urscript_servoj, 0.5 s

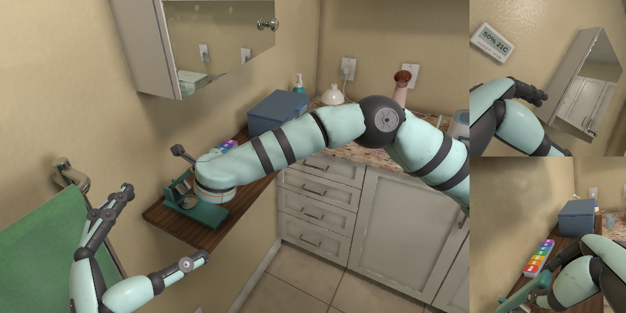R joints 135 23 -121 64 -128 99 -39, 685 -81 165, 81 0 -58, 0 -100 0, 11, tips 13 22 105, 13 54 106, 5 37 62. L joints 52 62 15 114 117 -50 81, 438 208 372, -3 -100 4, -91 1 -41, 81, tips 13 10 103, 18 -89 104, 3 -89 105. Torso joints 221. Camera 249 319 586, 51 -64 -57, -82 -56 -10
servoj([2.3523, 0.4080, -2.1148, 1.1230, -2.2424, 1.7214, -0.6753]) # right
rq_move(219) # right
set_thumb([0.013, 0.022, 0.105]) # right
set_index([0.013, 0.054, 0.106]) # right
set_middle([0.005, 0.037, 0.062]) # right
servoj([0.9035, 1.0875, 0.2602, 1.9978, 2.0452, -0.8662, 1.4114]) # left
rq_move(0) # left
set_thumb([0.013, 0.010, 0.103]) # left
set_index([0.018, -0.089, 0.104]) # left
set_middle([0.003, -0.089, 0.105]) # left
set_torso([0.221])

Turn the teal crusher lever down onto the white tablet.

servoj([2.3574, 0.4124, -2.1130, 1.1430, -2.2294, 1.7336, -0.6863]) # right
rq_move(255) # right
set_thumb([0.013, 0.026, 0.104]) # right
set_index([0.014, 0.047, 0.104]) # right
set_middle([0.005, 0.037, 0.059]) # right
servoj([0.9020, 1.0877, 0.2627, 1.9979, 2.0470, -0.8670, 1.4108]) # left
